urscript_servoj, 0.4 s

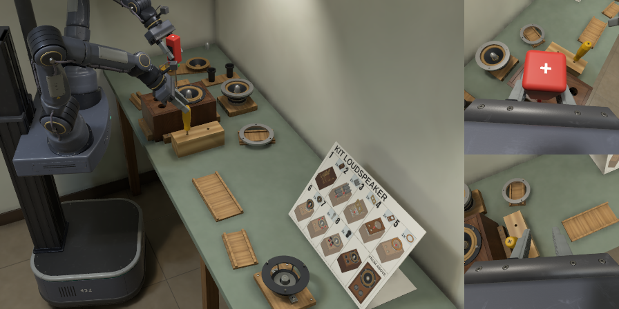R joints 10 8 29 122 112 -32 63, 477 -172 1052, 65 1 -76, 1 -100 -1, 36. L joints 75 22 99 120 138 -32 2, 447 123 1094, 55 -45 -71, -64 -77 -1, 42. Torso joints 514. Base. Camera 502 -1731 2109, 7 77 -63, 100 -9 0
servoj([0.1810, 0.1357, 0.5038, 2.1321, 1.9599, -0.5560, 1.1081]) # right
rq_move(171) # right
servoj([1.3010, 0.3785, 1.7246, 2.1014, 2.4027, -0.5664, 0.0339]) # left
rq_move(158) # left
set_torso([0.514])
set_base([0.000, 0.000, 0.0000])

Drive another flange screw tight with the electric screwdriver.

servoj([0.1809, 0.1388, 0.5032, 2.1300, 1.9584, -0.5566, 1.1085]) # right
servoj([1.2679, 0.3836, 1.6572, 2.1286, 2.3739, -0.5140, 0.0399]) # left
rq_move(181) # left
set_base([0.000, 0.000, -0.0004])
